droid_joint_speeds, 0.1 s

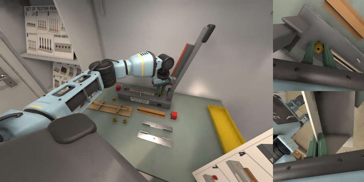R joints 155 65 -110 107 -40 107 -8, 353 -312 281, -41 28 -87, 72 -49 -50, 3. L joints 114 26 -88 63 89 -89 82, 638 203 91, 2 -4 -100, -71 70 -4, 20. Torso joints 424. Base. Head 37 39. Camera 174 51 483, 62 46 -63, 60 -80 0

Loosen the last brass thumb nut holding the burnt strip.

[0.00, 0.00, 0.00, 0.00, 0.00, 0.00, 0.00, 1.00, 0.00, -0.01, 0.00, -0.01, -0.01, 0.00, 0.06, 1.00, 0.000, 0.000, 0.000, 0.00, 0.00, 0.00]
